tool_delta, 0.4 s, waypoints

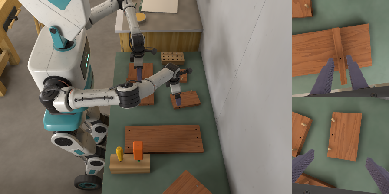R 159 1071 881, 17 95 26, 17 24 -96, 127. L -46 1043 986, 1 100 0, 0 0 -100, 32. Base. Camera 1180, -1 78 62, 100 1 0

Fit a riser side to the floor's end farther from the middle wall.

R516499567475504491500 L500500495500500500500
